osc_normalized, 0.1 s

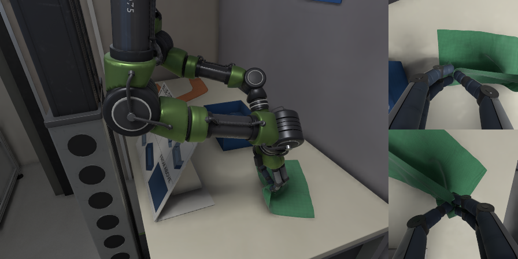R 370 -208 80, 23 -9 -97, 22 -96 14, 0, tips 0 -8 145, 12 3 146, -12 4 146. L 450 -58 94, 30 -15 -94, -44 -90 0, 0, tips 0 9 146, 12 -7 147, -12 -6 147. Base. Camera 0 -667 625, 23 81 -53, 95 -30 -4

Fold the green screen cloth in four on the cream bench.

[0.035, -0.015, -0.010, 0.001, 0.012, -0.010, 1.00, 0.000, 0.000, 0.000, 0.000, 0.000, 0.000, 0.000, 0.000, 0.000, 0.040, -0.020, -0.018, -0.001, -0.001, -0.008, 0.99, 0.000, 0.000, 0.000, 0.000, 0.000, 0.000, 0.000, 0.000, 0.000, 0.000, 0.000, 0.000]
